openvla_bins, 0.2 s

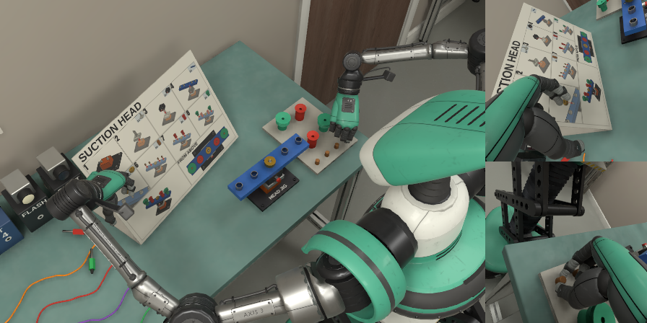R 294 -71 1521, 0 56 83, -12 82 -56, 0, tips 15 35 124, 16 58 125, 6 43 71, -10 40 63, -21 39 57. L -274 98 1198, 0 55 83, -29 80 -53, 65, tips 15 -7 125, 24 -87 126, 7 -87 125, -10 -41 66, -21 -39 59. Base. Camera 2099, -1 -56 -83

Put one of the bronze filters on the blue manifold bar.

128 128 128 128 128 128 0 128 128 128 128 127 128 128 128 126 128 128 126 129 129 127 128 128 128 128 128 128 173 128 128 128 128 128 128 128 128 128 128 128 128 128 128 128 128 128 128
